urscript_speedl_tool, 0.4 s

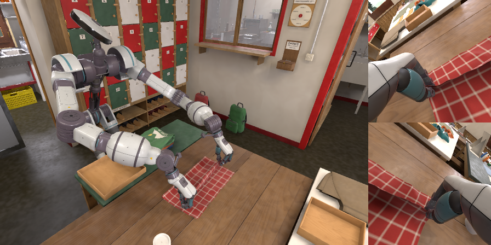R 17 841 667, -7 100 5, 79 8 -61, 0, tips 19 52 153, 30 63 155, 6 62 154. L 241 843 967, -7 100 5, -79 -9 60, 0, tips 21 -48 154, 30 -64 155, 6 -60 154. Base. Camera 902, 1 51 86, 100 -2 0

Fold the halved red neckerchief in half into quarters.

speedl(in_tool([0.002, 0.076, 0.054, 0.08, 0.00, -0.03]), a=5) # right
rq_move(255) # right
set_thumb([0.000, 0.000, 0.000]) # right
set_index([0.000, 0.000, 0.000]) # right
set_middle([0.000, 0.000, 0.000]) # right
speedl(in_tool([-0.002, -0.072, 0.054, -0.06, 0.01, 0.00]), a=5) # left
rq_move(255) # left
set_thumb([0.000, 0.000, 0.000]) # left
set_index([0.000, 0.000, 0.000]) # left
set_middle([0.000, 0.000, 0.000]) # left
set_base([0.000, 0.000, 0.000])
